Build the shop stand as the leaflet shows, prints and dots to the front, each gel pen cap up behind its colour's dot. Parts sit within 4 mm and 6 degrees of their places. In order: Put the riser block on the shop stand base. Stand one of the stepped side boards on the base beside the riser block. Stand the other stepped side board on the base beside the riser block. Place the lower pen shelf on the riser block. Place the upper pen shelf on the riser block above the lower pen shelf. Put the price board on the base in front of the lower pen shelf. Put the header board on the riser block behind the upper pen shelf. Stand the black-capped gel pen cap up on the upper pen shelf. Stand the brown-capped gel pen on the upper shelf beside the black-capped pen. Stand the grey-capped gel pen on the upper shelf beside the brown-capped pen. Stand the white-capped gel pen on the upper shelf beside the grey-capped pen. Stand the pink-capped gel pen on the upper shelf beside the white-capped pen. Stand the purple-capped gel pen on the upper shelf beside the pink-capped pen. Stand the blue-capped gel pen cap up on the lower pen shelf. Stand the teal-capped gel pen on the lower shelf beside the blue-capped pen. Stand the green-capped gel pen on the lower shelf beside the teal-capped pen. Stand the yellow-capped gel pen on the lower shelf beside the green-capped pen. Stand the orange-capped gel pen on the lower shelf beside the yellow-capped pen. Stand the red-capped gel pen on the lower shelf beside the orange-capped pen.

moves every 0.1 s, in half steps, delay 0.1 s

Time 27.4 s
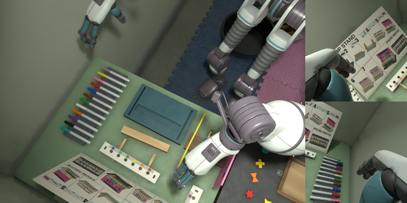C568 R457711407500600500424500435119t521486652i530630654m506630655e498731508 L528716294500600500576500565119t521514652i530370654m506370654e641726322

hold
B500501506
B499502520
B497504540
B496505555
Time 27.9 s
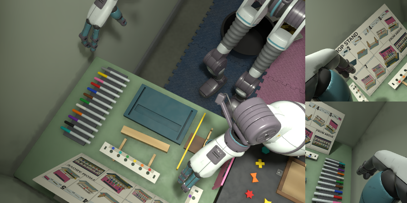C568 R459711402500600500426500433119t521486652i530630654m506630655e497731506 L533716291501600500573499568119t521514652i530370654m506370654e643726322

B495506563
B495506561
B496505551
B498503533
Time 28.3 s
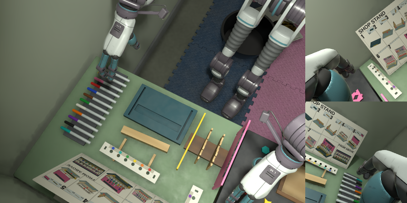C568 R474710375500600500438500421119t521486652i530630654m506630655e493731485 L566716279500600500561500579119t521514652i530370654m506370654e668726328

hold
hold
hold
hold
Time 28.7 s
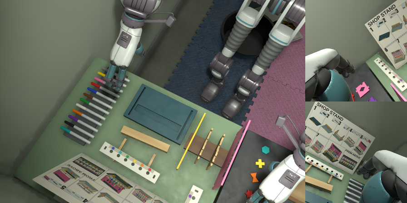C568 R477711370500600500441500419119t521486652i530630654m506630655e493731477 L572716277500600500558500582119t521514652i530370654m506370654e676726331

hold
R495522491499492496500t500501500i500499500m500499500 L494508508502508501500t500499500i500501500m500501500
R487550483498486492500t500504501i500496501m500496500 L482516519506518500500t500496501i500504501m500504500
R480576472497484490500t500507501i500493501m500493500 L470524529510528499500t500493501i500507501m500508500
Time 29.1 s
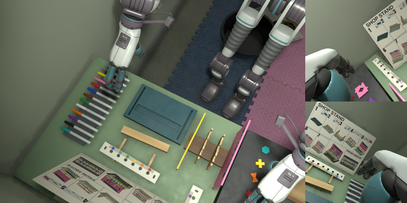C568 R477711369500600500443500418119t521487652i530629654m506630654e493731478 L572716277500600501559499581119t521513652i530371654m506370654e675726331

R481584461496488493500t500509501i500491501m500490500 L463524533510532499500t500491501i500509501m500510500
R487594452495492495500t500510500i500491500m500490500 L462528535511536501500t500490500i500509500m500510500
R493596444493494496500t500510500i500491500m500489500 L465532538511536501500t500490500i500509500m500510500
R502594439t500510500i500490500m500490500 L465530538511538501500t500490500i500510500m500510500
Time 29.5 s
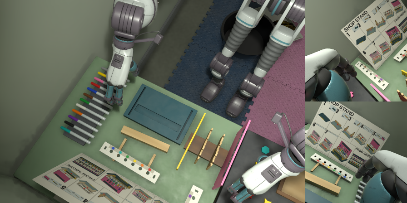C568 R473728362506600499451502413101t522497653i530618655m506619654e498735480 L565722284502600507575494566100t522502653i530382655m506381654e673727331

R511588433496496501500t500510500i500490500m500489500 L463530539511538501500t500490500i500510500m500511500
R524580427497496505500t500511500i500490500m500489500 L464530536511538501500t500489500i500510500m500511500
R536574424500496506500t500511500i500490500m500489500 L465532538508538500500t500489500i500510500m500511500
R548564423500496508500t500510500i500490500m500490500 L467530538506538500500t500490500i500511500m500510500
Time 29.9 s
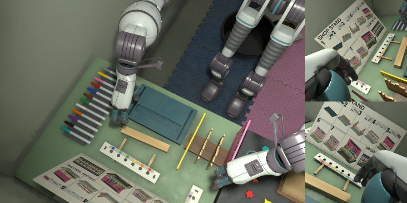C568 R476748347506600497454500411071t522512653i530603655m506603654e504740475 L558728293505599514591490540070t522488653i530397655m506397654e670728331

R552556424503494510500t500510500i500489500m500490500 L469528537506538500500t500490500i500511500m500510500
R549552435502494508500t500508500i500495500m500495500 L469528537504538501500t500491500i500511500m500511500
R536552449500496506500t500502500i500495500m500495500 L470526535502538501500t500491500i500506500m500505500
R523556469499498504500t500502500 L472526536501540502500t500492500i500506500m500505500
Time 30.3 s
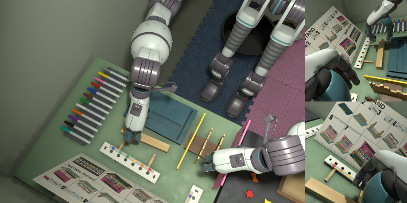C568 R485759333502600500457500410049t522524653i530593655m506593655e510743465 L551734301509598515598489514044t522476653i530411655m506410655e666728331

R516554481t500502500i500496500m500499500 L474524536499540502500t500497500m500504500
R508548492t501512498i500492498m500496499 L476522535495538503500t500501500m500501500
R503540497501500502500t500501500i500501500m499500500 L482520532493536504500t500494499i500505499m500502500
R499524498i500503500m500501500 L485520531491538505500t500498500i500500499m500501500
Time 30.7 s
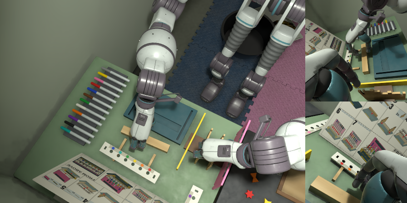C568 R488770329500600500458500409037t522530652i530585654m506589654e514746463 L546739308511599510599490487036t522471653i530415655m506414655e662728331

L487522528491538505500i500499500
L487530528491534505500
L488536526490530503500
L489544522492526502500
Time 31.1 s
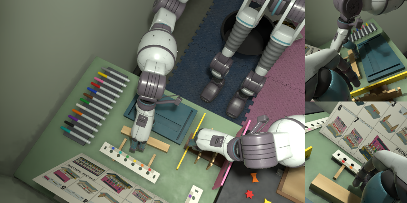C568 R488772329499600500458500409044t521526653i530590654m506591654e515746463 L544744313509600500592492463033t522469653i530415655m506415654e660728331

L491546515494522502500
L496548509
L499542504499506502500
L501526502501502502500
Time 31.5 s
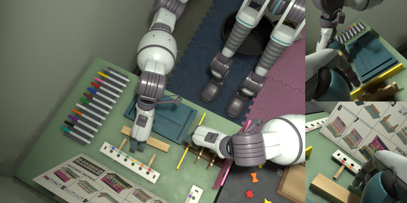C568 R488772329499600500458500409044t521526653i530590654m506591654e515746463 L542754316508600496587491452033t522469653i530415655m506415654e660730333

hold
L500500500
hold
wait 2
R500510500
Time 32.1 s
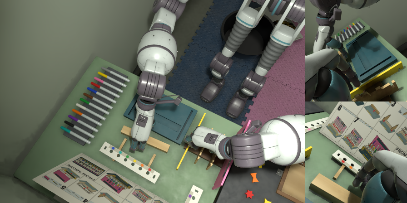C568 R488772329499600500458500409044t521526653i530590654m506591654e515746463 L542756316507600496587492451033t522469653i530415655m506415654e660731334

R500522500
R502530499
R500530500498500501500
R500524500
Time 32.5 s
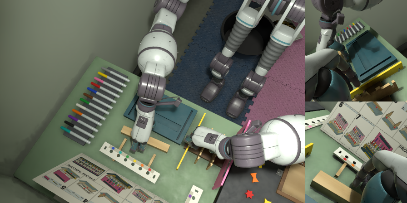C568 R488776329499600500458500409044t521526653i530590654m506591654e516747464 L542756316507600496587491451033t522469653i530415655m506415654e661731334

R500518500
hold
R500502500
hold
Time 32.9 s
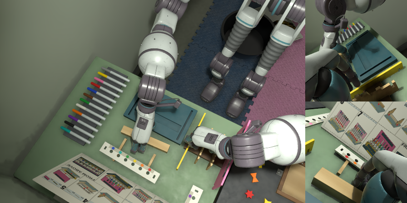C568 R488779329499600499458499409044t521526653i530590654m506591654e517747464 L542756316507600496587492451033t522469653i530415655m506415654e660731334

hold
hold
hold
R498500501
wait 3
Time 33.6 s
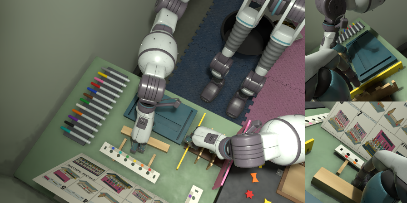C568 R488779329499600499458499409044t521526653i530590654m506591654e517747465 L542756316507600496587491451033t522469653i530415655m506415654e660731334

Rt500504500i500497500m500497500
R500500500500498500500t500505500i500495500m500495500
Rt500505500
Rt500504500i500495500m500495500
Rt500504500i500495500m500495500
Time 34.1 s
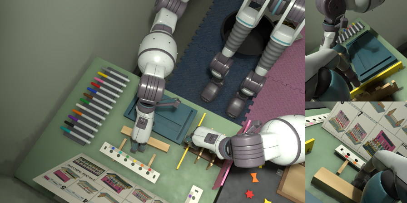C568 R488779329499600499458499409035t522530653i530586654m506586654e517747465 L542756316507600496587492451033t522469653i530415655m506415654e660731334

Rt500504500i500495500m500495500
Rt500504500i500495500m500495500
Rt500499500i501500500m500499500
Rt500510497i500494498m500498499
Rt502521494i500488496m500495498
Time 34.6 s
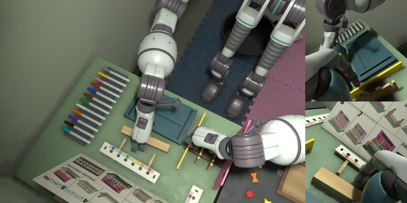C568 R488779329499600499458499409028t522533654i530581655m506581655e517747465 L542756316507600496587492451033t522469653i530415655m506415654e660731334

Rt503528491i499483495m500492497
Rm500491497
Ri499482494
hold
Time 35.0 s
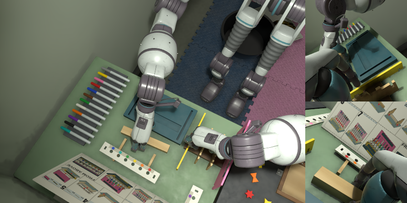C568 R488779329499600499458499409024t522536653i530580654m506581654e517747465 L542756316507600496587492451033t522469653i530415655m506415654e660731334

hold
R500486500
R500472500
R501458504
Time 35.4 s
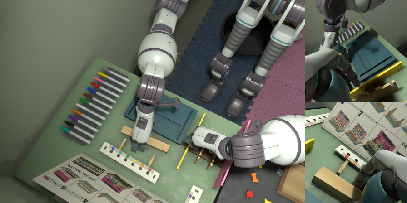C568 R488779329499600499458499409024t522536653i529580654m505580654e517747465 L542756316507600496587492451033t522469653i530415655m506415654e660731334

R502460514501496502500
R502470532501488502500
R505484548501484504500
R516486566497488505500
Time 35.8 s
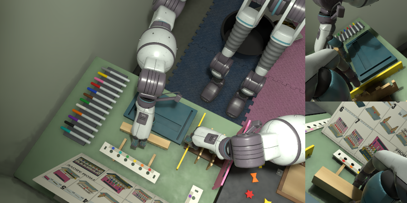C568 R488771332498600499462498408024t522536653i529580654m505580654e514746467 L542756316507600496587492451033t522469653i530415655m506415654e660731334

R529480571491496506500
R542474565489510505500
R549474551489518505500
R545484538490520503500
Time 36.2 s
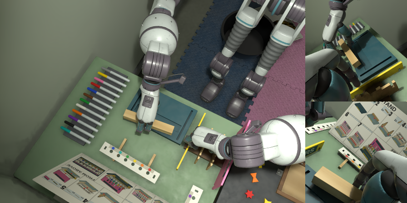C568 R492768343494600495466493406024t522536653i529580654m505580654e515747482 L542756316507600496587492451033t522469653i530415655m506415654e660731334

R534502526492516502500
R521522515496512501500
R510530508498506501500
R505522503
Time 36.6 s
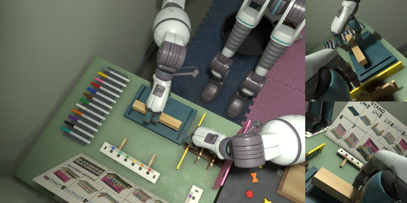C568 R500767351491599489454486412024t522535653i529580654m505580654e525751489 L542756316507600496587492451033t522469653i530415655m506415654e661731334

R501510502
hold
Rt501526491m501491496
hold
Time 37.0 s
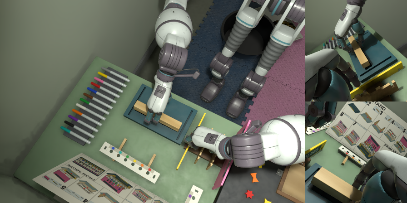C568 R500770351491599489453486413024t522535653i529580654m505580654e527752491 L542756316507600496587492451033t522469653i530415655m506415654e660731334

R501502502499500502500
R499508504497500503500
R500514506496502501500
R499514502
